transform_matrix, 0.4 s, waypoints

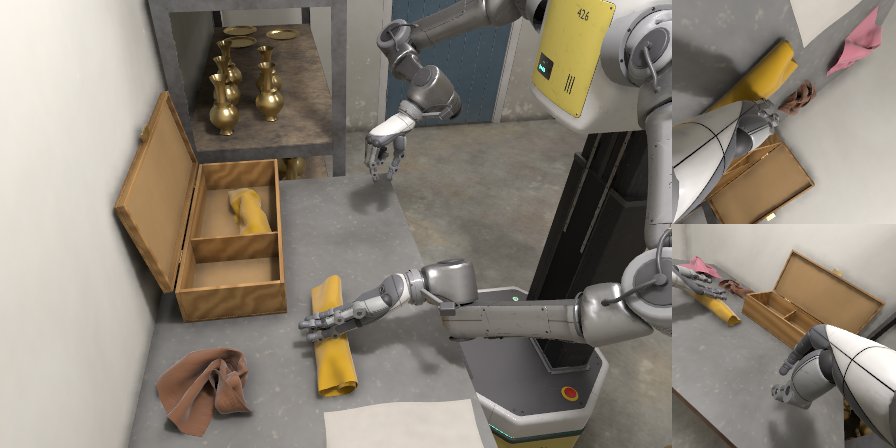R 481 -30 131, 9 19 -98, 97 21 13, 8, tips 16 33 134, 16 68 136, 7 47 80, -11 43 71. L 655 346 142, 85 -4 52, -52 -4 85, 30, tips 30 -104 101, 29 -152 107, 6 -149 124, -19 -156 107. Base. Camera 709 925 742, -9 -78 -61, -99 12 0
right matrix: -0.234 0.968 0.088 0.481 0.957 0.214 0.194 -0.030 0.169 0.130 -0.977 0.131; gripper: 0.008; thumb: 0.016 0.033 0.134; index: 0.016 0.068 0.136; middle: 0.007 0.047 0.080; ring: -0.011 0.043 0.071
left matrix: 0.012 -0.522 0.853 0.655 0.999 -0.037 -0.036 0.346 0.050 0.852 0.521 0.142; gripper: 0.030; thumb: 0.030 -0.104 0.101; index: 0.029 -0.152 0.107; middle: 0.006 -0.149 0.124; ring: -0.019 -0.156 0.107
base: 0.000 0.000 0.000

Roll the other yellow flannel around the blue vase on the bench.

right matrix: -0.233 0.969 0.081 0.481 0.958 0.214 0.193 -0.030 0.169 0.122 -0.978 0.131
left matrix: 0.013 -0.518 0.855 0.674 0.999 -0.031 -0.034 0.345 0.044 0.855 0.517 0.136; gripper: 0.034; thumb: 0.030 -0.105 0.101; index: 0.028 -0.157 0.102; middle: 0.005 -0.150 0.124; ring: -0.019 -0.157 0.105
base: 0.000 0.000 0.001
